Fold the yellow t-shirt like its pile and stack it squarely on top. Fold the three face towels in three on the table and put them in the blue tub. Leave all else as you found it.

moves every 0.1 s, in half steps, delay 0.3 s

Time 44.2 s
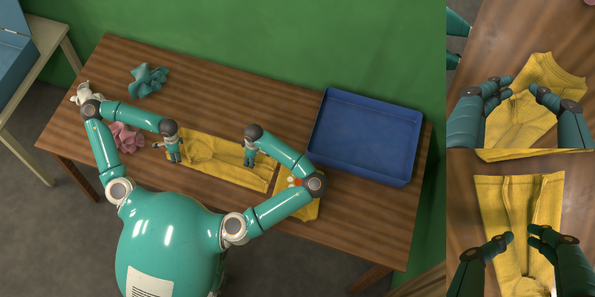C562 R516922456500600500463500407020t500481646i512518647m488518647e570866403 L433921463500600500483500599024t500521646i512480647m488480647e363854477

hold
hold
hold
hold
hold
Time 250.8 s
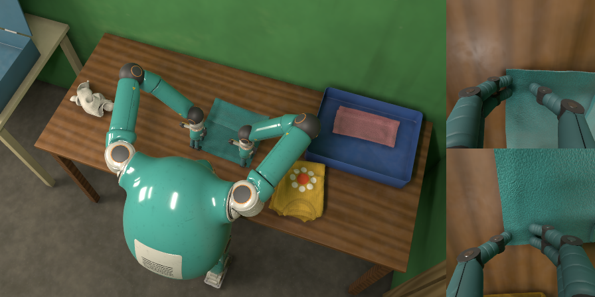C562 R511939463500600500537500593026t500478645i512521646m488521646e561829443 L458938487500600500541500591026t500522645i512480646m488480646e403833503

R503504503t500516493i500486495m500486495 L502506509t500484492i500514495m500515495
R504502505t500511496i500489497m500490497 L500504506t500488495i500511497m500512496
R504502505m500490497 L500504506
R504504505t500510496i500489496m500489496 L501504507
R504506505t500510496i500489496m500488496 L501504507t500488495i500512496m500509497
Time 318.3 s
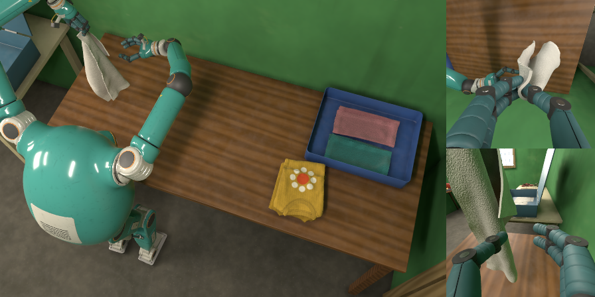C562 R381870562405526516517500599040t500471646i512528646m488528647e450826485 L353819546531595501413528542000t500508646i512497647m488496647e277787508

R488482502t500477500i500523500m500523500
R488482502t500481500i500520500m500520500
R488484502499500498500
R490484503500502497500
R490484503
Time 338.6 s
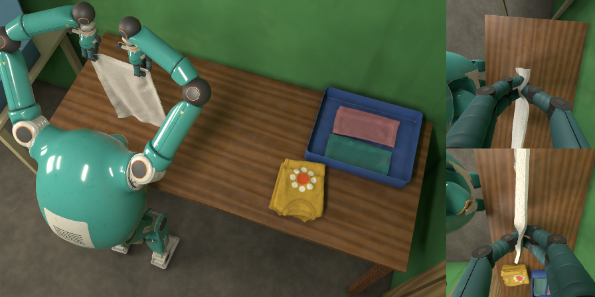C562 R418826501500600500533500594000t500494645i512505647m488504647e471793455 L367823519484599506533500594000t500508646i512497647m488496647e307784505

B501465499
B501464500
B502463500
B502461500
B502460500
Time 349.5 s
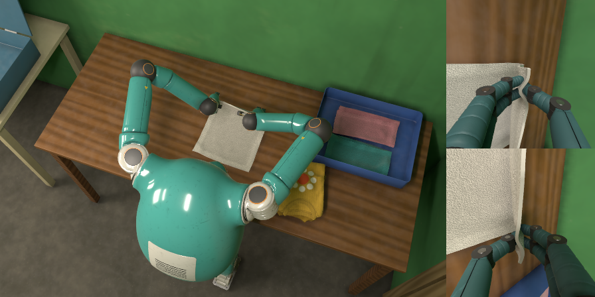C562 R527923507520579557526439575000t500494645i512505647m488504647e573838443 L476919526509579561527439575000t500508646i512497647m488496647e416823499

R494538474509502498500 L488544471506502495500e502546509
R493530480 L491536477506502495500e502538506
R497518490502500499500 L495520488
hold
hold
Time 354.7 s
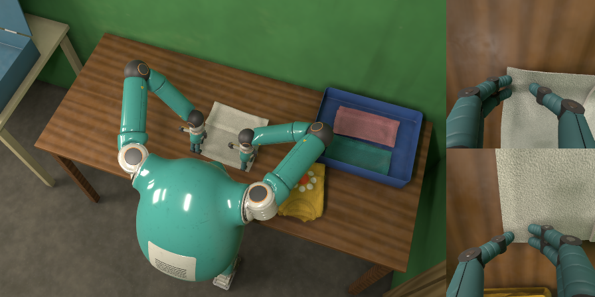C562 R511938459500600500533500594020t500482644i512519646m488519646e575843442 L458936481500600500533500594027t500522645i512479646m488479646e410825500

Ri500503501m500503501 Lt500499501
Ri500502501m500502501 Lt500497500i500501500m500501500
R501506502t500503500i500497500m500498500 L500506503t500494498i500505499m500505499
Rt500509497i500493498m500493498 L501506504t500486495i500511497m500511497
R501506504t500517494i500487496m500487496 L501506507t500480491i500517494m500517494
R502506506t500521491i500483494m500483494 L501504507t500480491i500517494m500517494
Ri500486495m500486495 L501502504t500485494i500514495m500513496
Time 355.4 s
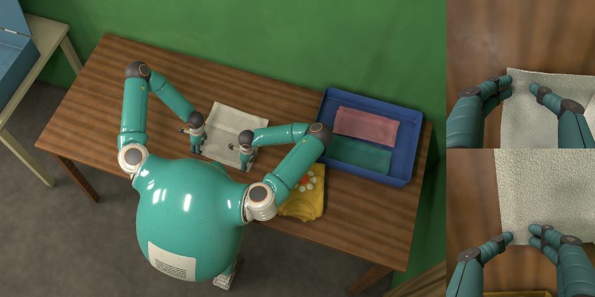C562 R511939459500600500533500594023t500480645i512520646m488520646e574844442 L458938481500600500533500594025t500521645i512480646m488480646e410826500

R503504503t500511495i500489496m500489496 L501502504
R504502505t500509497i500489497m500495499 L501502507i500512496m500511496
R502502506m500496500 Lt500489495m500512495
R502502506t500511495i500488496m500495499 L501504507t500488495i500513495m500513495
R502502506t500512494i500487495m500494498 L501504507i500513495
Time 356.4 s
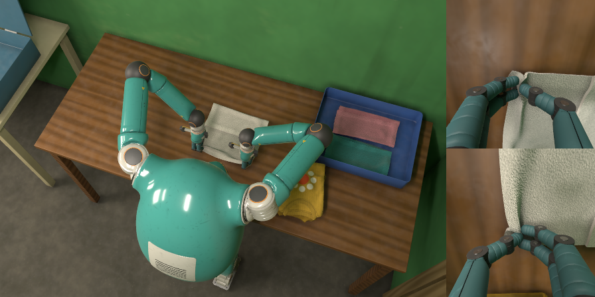C562 R512940460500600500533500594000t500495641i512509644m488502642e574844442 L459938483500600500533500594000t500507641i512490644m488490644e410827500

Rt500514493i500485494m500493497
hold
Li500515494
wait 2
Rm500493497
Li500516493
Rt500515492i500484494
hold
Lm500515493
Rm500493496
R501500502499502498500i500484493 L500500503500502500500
R503494500499504498500 L500494506500504500500
R501490502500504500500 L500490506500504500500
R501486502500504500500t500516491m500492496 L501486504502504499500
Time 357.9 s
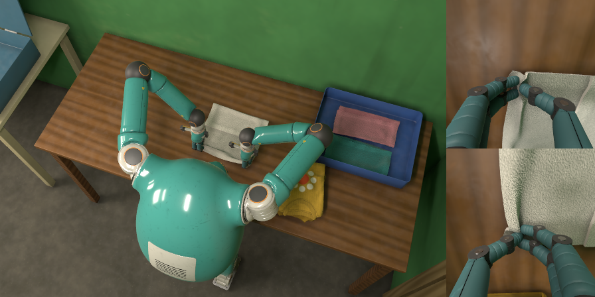C562 R512939461500600500533500594000t500495642i512508645m488501642e575844442 L459938484500600500533500594000t500507641i512491645m488491645e410826500

R503482503 L502482506t500485492m500515493
R504476507500502500500 L502476509500502500500
R503474510e497476500 L503474510
R503476510 L503476510e498480494
R502486506 L501488507
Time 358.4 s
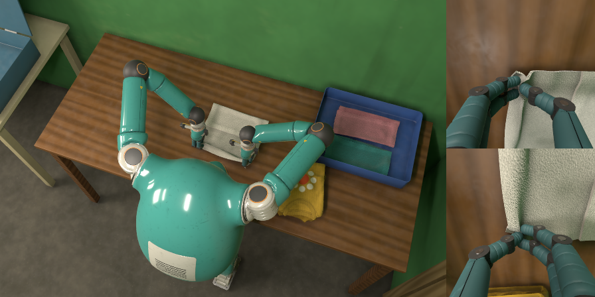C562 R513936462500600500536500593000t500495642i512508645m488501642e575842441 L459934485501600500536500593000t500507642i512492645m488491645e409824499

L500496503
hold
L500500500
R500498503 L501498502
R505484515496500501500 L505484515497500503500
R508468525493500501500 L508468525493500504500
R512460529491500502500 L510460531491500502500
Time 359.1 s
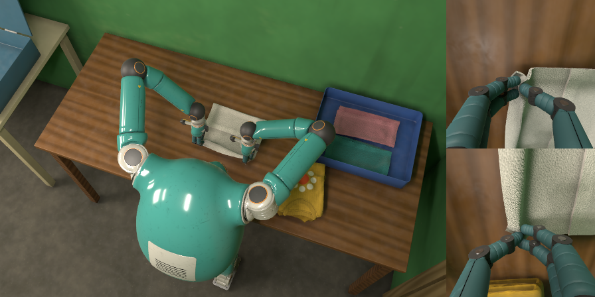C562 R513932463500600500537500593000t500495642i512508645m488501642e575838441 L460930487500600500537500593000t500507642i512492645m488491645e408820498

R512460529490500503500 L512460532490500503500
R514468541488500505500 L515468540488500505500
R516476550485500505500 L517478548487500506500
R518482553484500506500 L518484553485500507500
R518484553484500506500 L518486553484500506500
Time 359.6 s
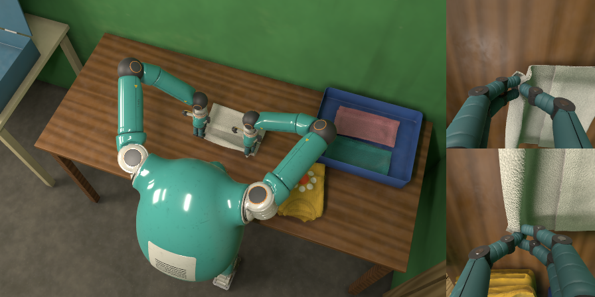C562 R515924469498600494537506593000t500495642i512508645m488501642e576834440 L462922493498600494537507593000t500507642i512492645m488491645e405818497

R518498553484500506500 L520498551485500505500
R517512554485500505500 L520512551485500505500
R517520554485500505500 L521520553484500506500
R517520551487500506500e462528530 L520522554485500505500
R515524542488500505500 L515524542488500505500
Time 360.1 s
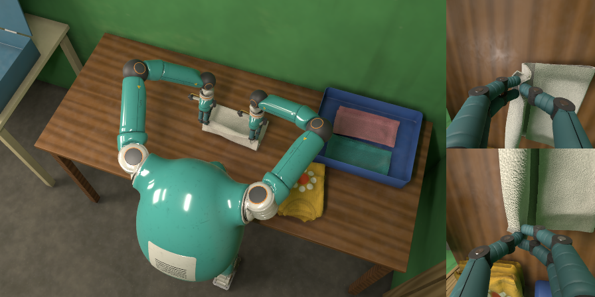C562 R520919483493598480536521591000t500495642i512508645m488501642e572837443 L467918506493598480536521591000t500507642i512492645m488491645e410824499

R512526532491500502500 L510526531493498504500
R509530526491500502500 L509530526493498504500
R509530526493500504500 L509530526493500504500
R509530529493500504500 L511532525493500504500
R509528526491500502500 L509528523491500502500i500507497m500516493
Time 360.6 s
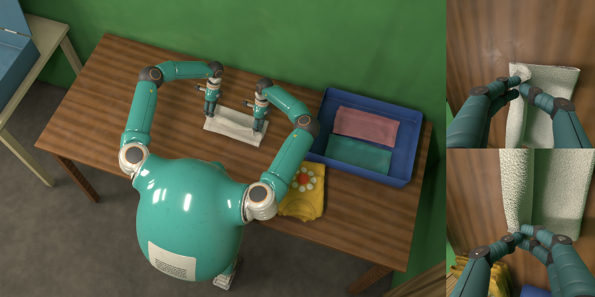C562 R524925495489594468535534587000t500496642i512508645m488501642e563845451 L471923518489594468535534588000t500507642i512493645m488491645e421837501

R505516515 L506516516
R501506504 L502506506t500485492
hold
Lm500517493
hold
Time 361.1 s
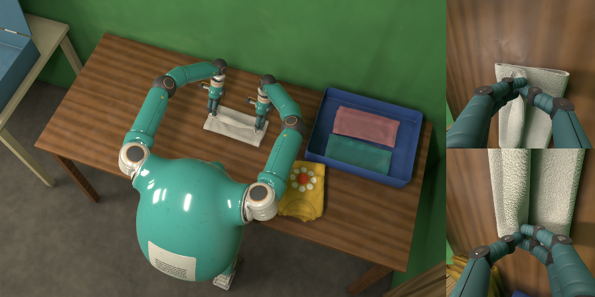C562 R526932501486591461534541585000t500496642i512508645m488501642e553854455 L473930524487591461534541585000t500506641i512502641m488491645e431849500

hold
R501500504504500499500 L501500504504500499500i500506498
R502502509509500498500t500511494i500487495m500495498 L502502509509500498500t500489494i500502499m500514494
R503502510509500498500t500500499i500497499m500505502 L503502510509500498500t500499500i500493503m500504498
R506504510509500498500t500491503i500505501m500512504 L503504510509500495500t500509503i500485505m500496501
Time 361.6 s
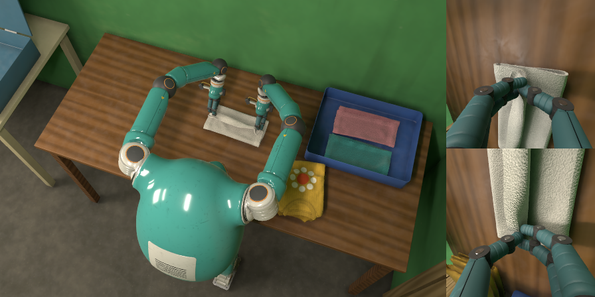C562 R526932501487591462534540585000t500496642i512508645m488501642e553854455 L473930524487591462534541585000t500506642i512501641m488490645e431849500

R506502513512500495500t500481503i500515501m500517503 L503502513512500495500t500518503i500483504m500487501
R505500512516500494500t500479503i500517501m500517502 L505500515516500494500t500520503i500483503m500485501
R503500513518500493500t500488502i500511501 L507498515518500493500t500512501i500487501m500489500
R506500513518500493500t500496500i500504500 L505500515518500493500t500503500m500496500
R505500515518500493500t500501500 L505500515519500494500t500499500
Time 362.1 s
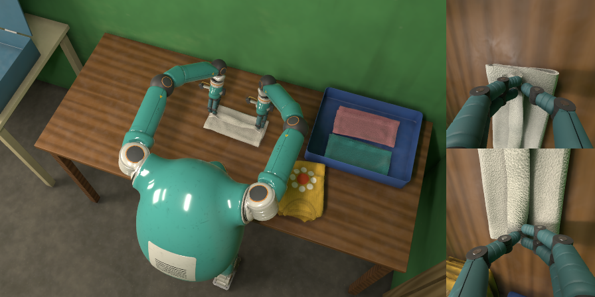C562 R528933504489595469535532588006t500488644i512512646m488510646e555853454 L474931527489595469535532588007t500513644i512491645m488487646e429847500

R506498516519500494500 L505500515519500494500m500501500
R506498516519500494500 L506498516518500493500e493476501
R507496518516500494500 L507496518518500493500
R507494520516500494500 L507494520518500493500
R506496519516500494500 L506496519516500494500
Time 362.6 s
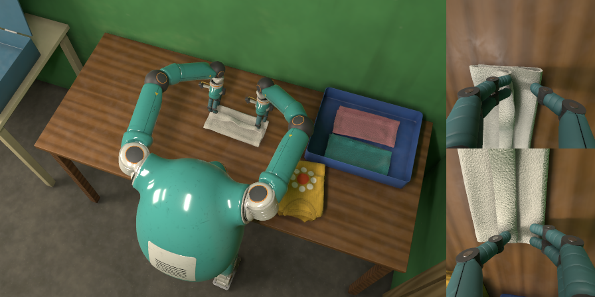C562 R529933508495599486536515592029t500476646i512522646m488522646e560848452 L476931531495599486536515592029t500524645i512478646m488477646e425841501

R505498512512500495500 L505496512510500497500
R503498503504500499500
hold
hold
R484500482512498495500 L503498479510498497500
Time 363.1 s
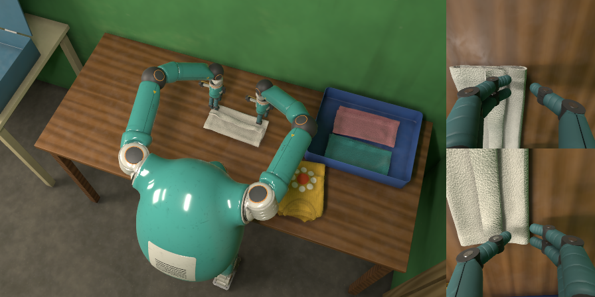C562 R531932513500600500537500593028t500477646i512522646m488522646e562846451 L477930536500600500537500593029t500523645i512478646m488478646e423836501

R469500461522496492500 L506496455522496492500
R461496451526496491500e521456485 L506494442528496489500
R464500455523496491500 L506498445523496491500
R477510473515498495500 L504508465513496494500
R492518491 L502516487
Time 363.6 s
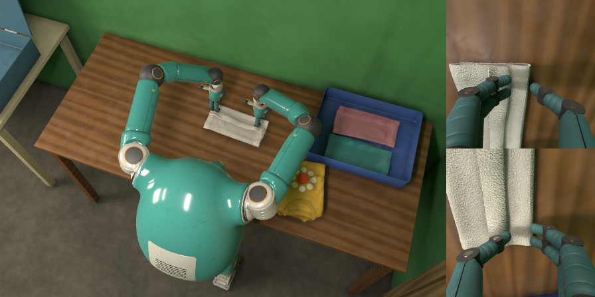C562 R528932509503600508535491593028t500477646i512522646m488522646e565842449 L478930532503600508535492593029t500523645i512478646m488478646e421831500

R500524500500500500500 L500524500500500500500
R501522502 L500522503
R504512507 L504514507
R506504516 L505506515
R507502520 L507502520
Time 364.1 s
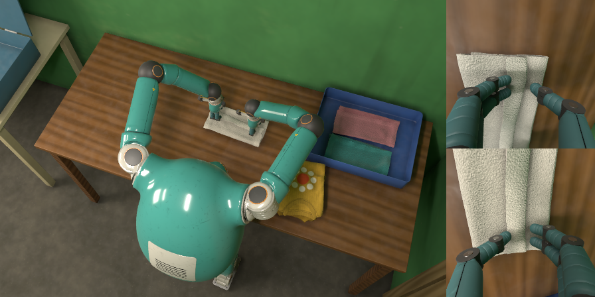C562 R522935503507598520533479592028t500477646i512522646m488522646e566840449 L479933524507598519532479592029t500523645i512478646m488478646e423826499

R507502520 L508502522
R507500520 L508502522i500500501
R507500520 L507502520m500501501
R507500520 L507502520
R507500520 L508502522i500501500
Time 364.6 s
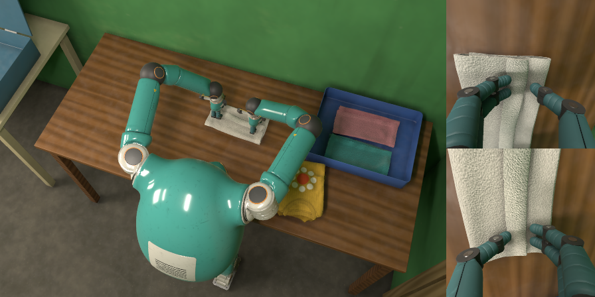C562 R524936507507598519533479592028t500477645i512522646m488522646e565841449 L481934528507598519533480592029t500523645i512478646m488478646e424828499

R507500520 L507502520
R507500520t500501500 L507502520
R508496519 L505496522
R511490519 L504492520
R510488518 L503490521
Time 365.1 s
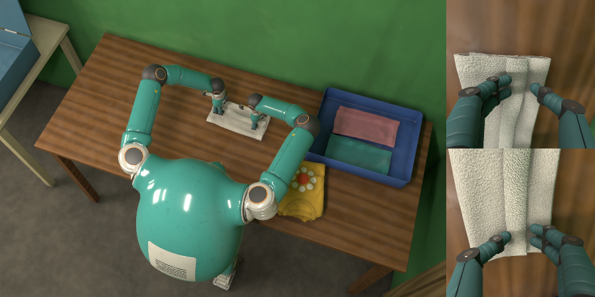C562 R526936512507598519533479592028t500477645i512522646m488522646e563843451 L483934534507598519532480592028t500523645i512478647m488478647e425832500

R510488518 L503488521m500500499
R510486518 L504488520
R509486516t500499500 L503490519
L501494510
hold
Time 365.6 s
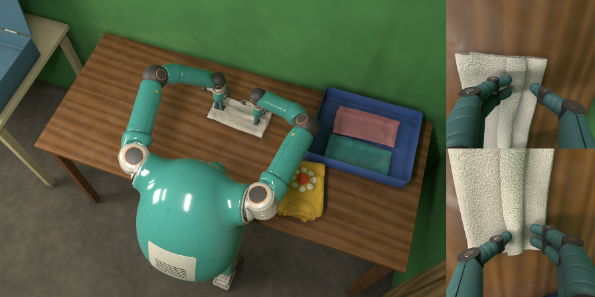C562 R528934517507598519533479592027t500478645i512522646m488522646e563843451 L484932539507598519533479592028t500523645i512478647m488478647e425833500

R500500500 Li500499500
hold
hold
R501492504 L500496497
R501484504t500503500i500497500m500498500 L498490491t500497500i500504500m500503500
R495488494497502503500t500505500i500496500m500496500 L496492483498502501500t500495500i500505500m500504500
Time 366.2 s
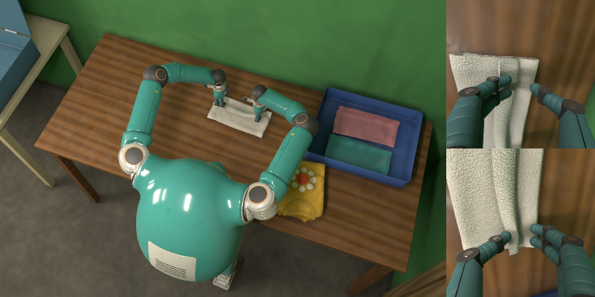C562 R529932519507598520533479592028t500477645i512522646m488522646e562843451 L484930541507598520533479592028t500523645i512478647m488478646e425833500

R486500480494502502500t500505500i500496500 L498500476494502502500i500505500
R479506473491502502500t500505500i500496500m500496500 L498504470493502504500t500495500i500505500m500504500e504494499
R478506474491502502500i500496500m500496500 L498504470491502505500t500498499i500502499m500501500e503494497
R478506474493504504500t500505498i500496499m500497499 L498504470491504505500t500491497i500507498m500507498e502498499
R478506474493504504500t500501500i500498500m500499500 L497506471491504502500t500499500i500502500m500501500
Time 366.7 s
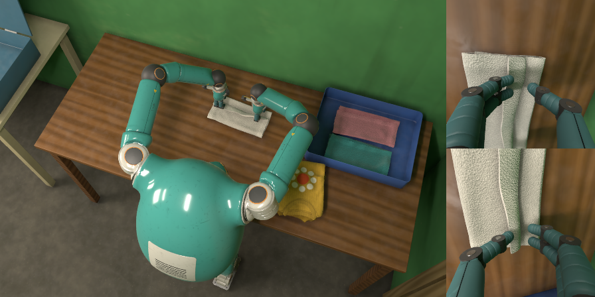C562 R528930517506598517534482592020t500481645i512519646m488519646e562842451 L483929537506598517534482592020t500519645i512482647m488482646e424831500

R487506482494502502500t500505498i500497499m500498499 L497506481t500493498i500506498m500505498
Rt500509497i500494498m500494498 Lt500503502i500498501m500499501
R500500500t500500501i500500501m500500501
Rt500496502m500501501 L500500500498500501500
hold
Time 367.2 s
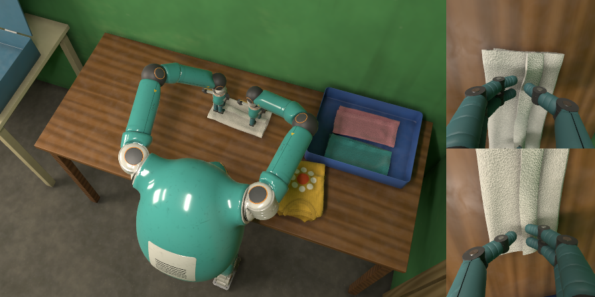C562 R523931511504599511536488592011t500486644i512514646m488515646e562842451 L483930530504599511536488592008t500513644i512488645m488487645e424831500

hold
hold
Rt500499500
R500506500 L500504500
R499518498 L502516499
R499528496 L500526497
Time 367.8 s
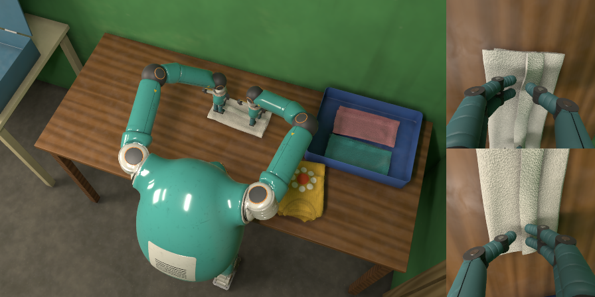C562 R523931511504599511536489593013t500485645i512515647m488515646e562842451 L483930530504599510536489593014t500516646i512485646m488485646e425831500

R500530497 L499528498
R499524498 L500520500
L499512498
hold
Rm500500501
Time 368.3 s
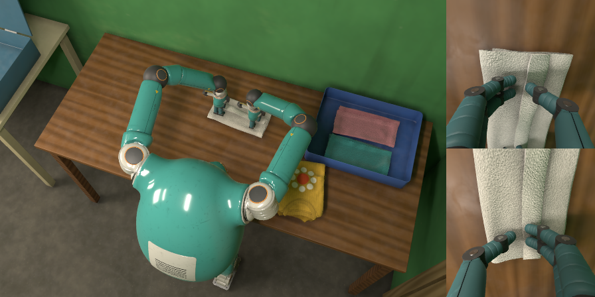C562 R523937511504599511536489593014t500484645i512515647m488515646e561845452 L483935530504599510536489592014t500516646i512485646m488485646e425834500

L500504500m500499501
R500504500t500496501i500503500m500503501 Lt500503500i500496501m500496501
R503504503498500501500i500504499 L501504504497500500500i500495501
R502504506497500503500t500493500i500507499m500506500 L502504506496500501500t500506500i500492501m500492501
R502504506496500501500t500493500i500507500m500507500 L502504506t500507500i500492501m500492501
R502504506t500490500i500510501m500511501 L502504506497500503500t500510501i500490501m500490501
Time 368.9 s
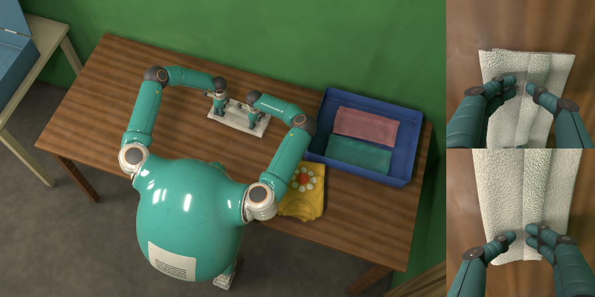C562 R523937511504599511536489592015t500483645i512515646m488515646e561845452 L483935530504599510536489593015t500517645i512485646m488484646e426835500

R502504506498500501500t500490501i500509501m500511501 L502504506t500509501i500491501m500491501
R502502506498500501500t500488501i500511501m500513501 L502504506t500510500i500489500m500489500
R504502507t500490501i500510502m500512501 L503504503497500500500i500490500m500490500
R504504507497500500500t500488501i500513502m500513501 L501504504t500508500i500489500m500489500
R502504506m500509501 L501504504498500501500t500503500i500491500m500491500
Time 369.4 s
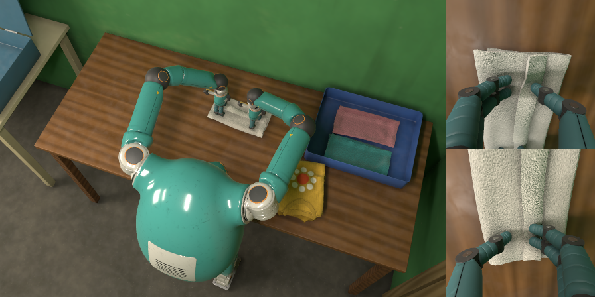C562 R523937512503600509536491593028t500476645i512522645m488522646e561846452 L483935532502600508536492593031t500526645i512477646m488477646e427836500

R501502504498500501500t500490501i500509500m500508500 L503504503497500503500i500490500m500490500
R503502503498500501500t500494501i500502500m500501500 L503504503i500494500m500494500
R503502503t500496500 L501504504m500495501
R501502504t500501500 L501504504t500501500i500501501m500501501
R502504506t500502500 L501504504
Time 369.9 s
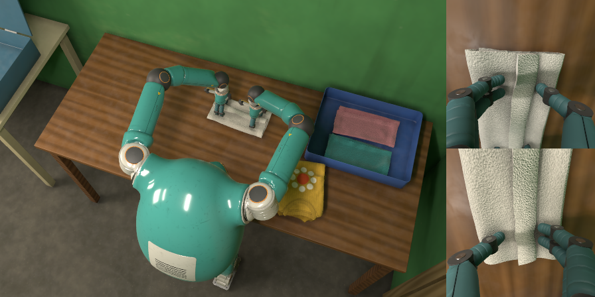C562 R524937514502600507536493593053t500465645i512536647m488536647e559847453 L484935533502600506536494593049t500533645i512466646m488467646e428838500

R502502506t500502500 L501504504498500501500t500502501i500502501m500502501
R502502506498500501500t500501500 L502504506t500502500i500501500m500501500
Rt500499500 Lt500502500i500499500m500499500
Li500499500
R501502502502500499500 Lt500501500i500500501
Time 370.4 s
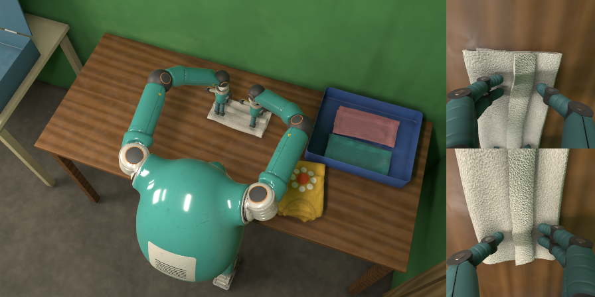C562 R524937515502600506537493593053t500465645i512535647m488535647e559848453 L484935534501600504536495593052t500534646i512465646m488465647e429839500

hold
R500502500 Li500501500m500501500
L500502500
L500496500
Rt500500501 L494492502506500498500
L482492507516500494500m500500501
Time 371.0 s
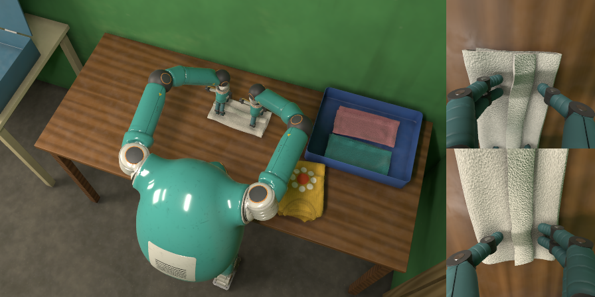C562 R524937515502600506537494593054t500464645i512535647m488535647e558848453 L485935534501600504536496593054t500536645i512465647m488465646e429840500

L472492511522500492500
L471492512523500491500
L478498511519500492500
L491504511
L500504513
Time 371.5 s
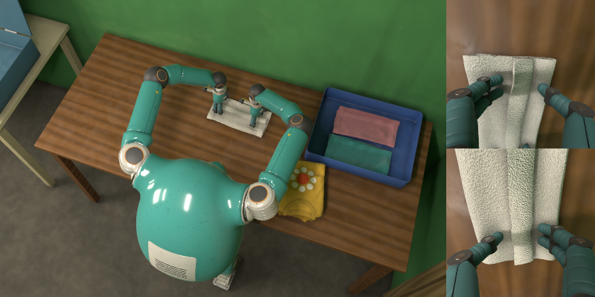C562 R524937515502600506537494593054t500464646i512535647m488535647e558848453 L482934536504599514536485592054t500536645i512465646m488465647e425834500

L504504517
L506502519
L507502518m500501499
Rt500500499 L507502518503502500500
L507502518i500500501
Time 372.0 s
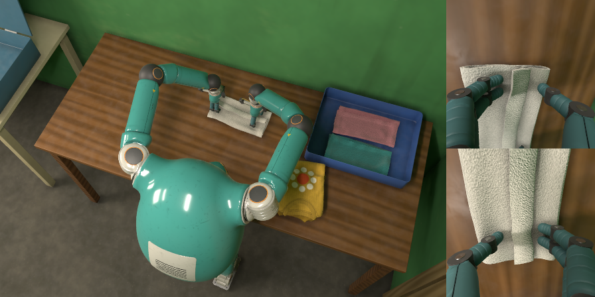C562 R524937515502600506537494593054t500464646i512535647m488535647e558848453 L480933539508597522535477591054t500536645i512465646m488464647e422832500

L506502519
L506502519500500500500m500501500
L504502517
Li500501500
Rt500499501
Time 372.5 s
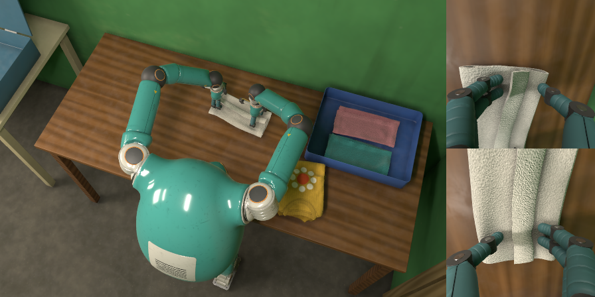C562 R524937515502600506537494593054t500464645i512535647m488535647e558848453 L481933543508597523536476590054t500536645i512465647m488465646e424835501

Lm500502500
hold
L500504503496500501500i500501499
L501506504484500506500
L502510506475500511500
L501512504471500512500m500501501
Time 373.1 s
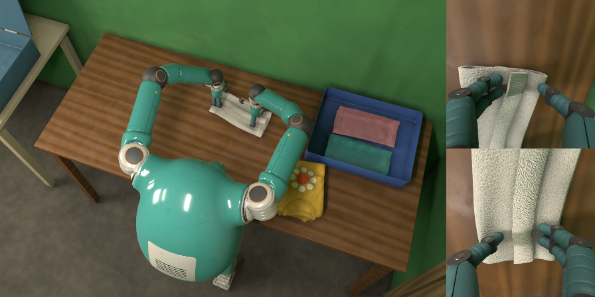C562 R524937515502600506537494593054t500464645i512535647m488535647e558848453 L482933545508597522536476590054t500536645i512465647m488465646e424837501

L503512503471500509500
L503512503474500509500
L499512498477500509500m500499500
L494512490484500506500
L491506484t500501501
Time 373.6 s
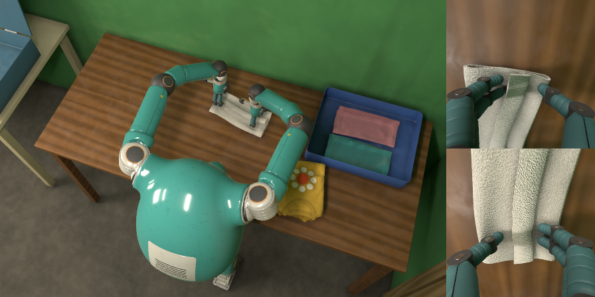C562 R524937515502600506537494593054t500464646i512535647m488535647e558848453 L482935546501600501536499593053t500536645i512466646m488466647e431847500

L489506478i500499501
L489504478m500498500
L491506477
L491506477i500498501m500498500
L489506478
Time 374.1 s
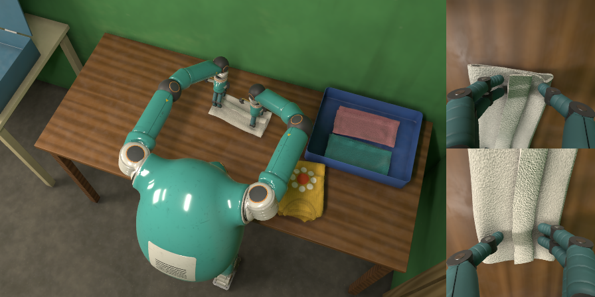C562 R524937515502600506537494593054t500464646i512535647m488535647e558848453 L480936543497599490536510593053t500537646i512466646m488466647e435852499

L490506479m500498500
Rt500498501 L493506485t500499500i500498500
Rt500498500
hold
Li500498500
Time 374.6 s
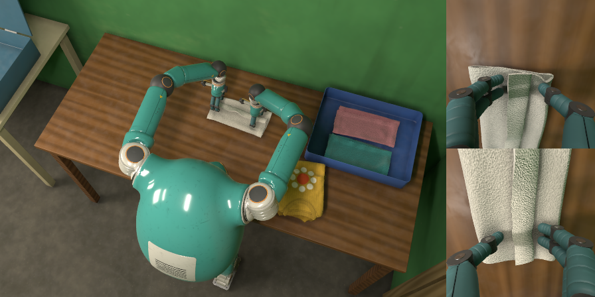C562 R524937515502600506537494593054t500464646i512535647m488535647e558848453 L478936538497599490536510593054t500537646i512466647m488465647e429847500

Lt500499500i500500499m500500499
L500506500t500492499i500506499m500505499
L501506502t500485497i500511498m500511498
L500506503498500501500t500477494i500518497m500517497
L501504504t500476492i500520495m500519496
L504504505498500501500t500483494i500516496m500516496
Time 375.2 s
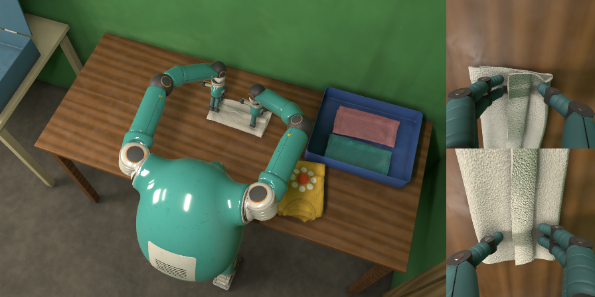C562 R524937515502600506537494593054t500464645i512535647m488535647e558848453 L478936538497599490536510593049t500533645i512468646m488467646e428847500

L504502505498500501500t500493499i500510499m500510499
L502502506498500501500t500500503i500504501m500504501
L502502509498500501500t500502503i500503501m500502501
Rt500499501 L504504507498500501500t500503502i500500501m500500501
L502504506497500500500t500505502i500498501m500499501
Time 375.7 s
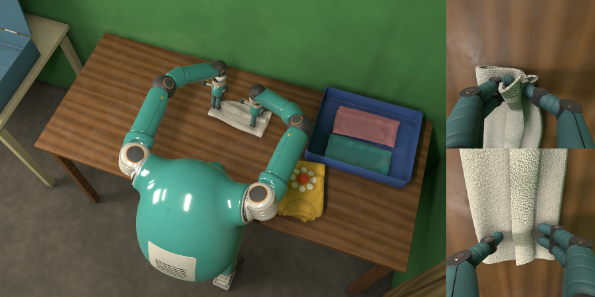C562 R524937515502600506537494593054t500464645i512535647m488535647e558848453 L478936539496599488536512592012t500513640i512483644m488483644e431849500

L502504506497500500500t500506502i500497501m500498501
L502504506498500501500i500498501m500498501
Rt500499500 L504504507497500503500t500497499i500504499m500503499
L502506509t500489496i500510497m500510497
L502506509496500501500t500481492i500517494m500516494
